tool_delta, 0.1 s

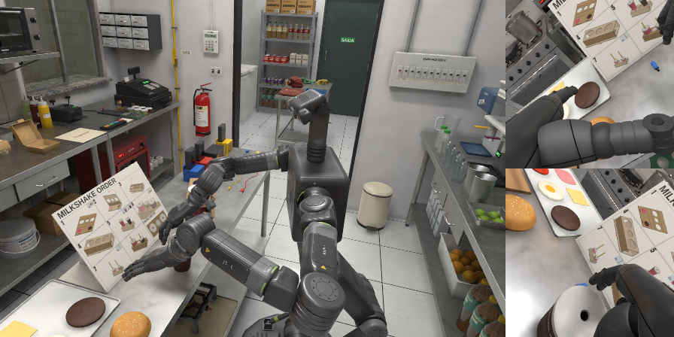R -215 704 934, 0 100 1, -95 0 -32, 96, tips 15 -13 123, 23 106 124, 6 107 126, -10 40 66, -22 39 60. L -206 658 680, 0 100 0, 96 0 -27, 96, tips 115 7 57, 26 -141 100, 5 -153 102, -17 -145 98, -38 -123 84. Base. Camera 1709, 2 42 91, 100 -4 0

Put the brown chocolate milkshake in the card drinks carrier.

R501500518500500499500t500500500i500501501m500500500r500500500l500500500 L500500500t500501500i500499499m500500500r500500500l500499500
